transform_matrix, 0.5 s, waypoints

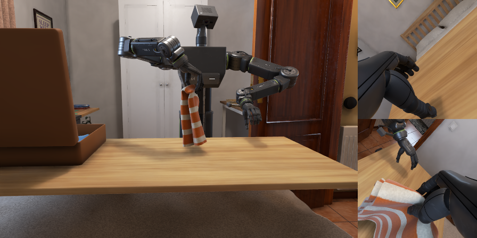R 533 -114 1049, 0 3 -100, 0 100 3, 6, tips 13 30 104, 17 50 106, 1 48 106, -11 43 103, -23 42 92. L 478 151 893, 42 -2 -91, -91 5 -42, 69, tips 12 2 104, 18 -80 105, 3 -80 105, -11 -80 103, -24 -81 89. Base. Camera 1530 -269 1090, -98 9 -15, 9 100 0
right matrix: -1.000 -0.001 0.004 0.533 -0.001 0.999 0.032 -0.114 -0.004 0.032 -0.999 1.049; gripper: 0.006; thumb: 0.013 0.030 0.104; index: 0.017 0.050 0.106; middle: 0.001 0.048 0.106; ring: -0.011 0.043 0.103; little: -0.023 0.042 0.092
left matrix: -0.050 -0.906 0.420 0.478 -0.999 0.048 -0.016 0.151 -0.006 -0.420 -0.907 0.893; gripper: 0.069; thumb: 0.012 0.002 0.104; index: 0.018 -0.080 0.105; middle: 0.003 -0.080 0.105; ring: -0.011 -0.080 0.103; little: -0.024 -0.081 0.089
base: 0.000 0.000 0.000

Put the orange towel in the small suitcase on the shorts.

right matrix: -1.000 -0.002 -0.002 0.458 -0.002 0.999 0.051 -0.104 0.002 0.051 -0.999 1.063; gripper: 0.000; thumb: 0.018 0.067 0.082; index: 0.016 0.025 0.094; middle: 0.004 0.035 0.099; ring: -0.010 0.038 0.100
left matrix: -0.050 -0.906 0.420 0.478 -0.999 0.048 -0.015 0.151 -0.006 -0.420 -0.907 0.893; gripper: 0.070; thumb: 0.013 0.002 0.104; ring: -0.011 -0.081 0.103; little: -0.024 -0.081 0.090
